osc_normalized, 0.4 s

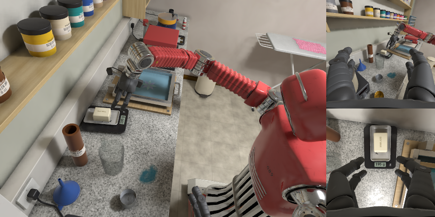R 751 -161 146, 34 4 -94, 13 -99 1, 73, tips 18 -45 147, 18 45 147, -18 44 147, -18 -44 147. L 528 309 322, 61 -79 -7, -79 -62 0, 126, tips 18 74 147, 18 -74 147, -18 -74 147, -18 74 147. Camera 577 432 746, -2 -70 -72, -99 -11 13

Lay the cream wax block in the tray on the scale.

[-0.052, -0.009, 0.034, 0.000, 0.000, 0.000, -0.17, 0.000, 0.000, 0.000, 0.000, 0.000, 0.000, 0.000, 0.000, 0.000, 0.000, 0.000, 0.000, 0.000, 0.000, 0.000, 0.000, 0.000, 0.000, -1.00, 0.000, 0.000, 0.000, 0.000, 0.000, 0.000, 0.000, 0.000, 0.000, 0.000, 0.000, 0.000]
